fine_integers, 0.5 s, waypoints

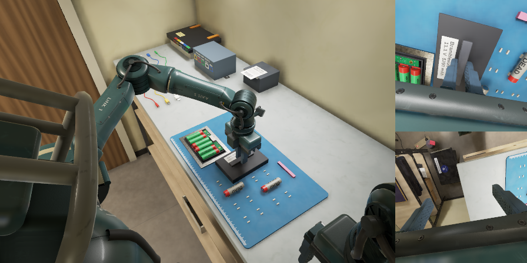R 362 -205 239, 0 0 -100, 0 100 0, 110. L 505 202 38, -1 0 -100, 5 -100 0, 15. Base. Camera 190 -206 634, 29 68 -68, 87 -48 -10
36238,-20527,23927,2,31415,5,11000,50541,20230,3804,31383,761,-107,1508,0,0,0

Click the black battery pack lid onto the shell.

36237,-20524,23926,1,31415,4,11000,50261,20809,8481,31276,1662,66,793,-15,1,2
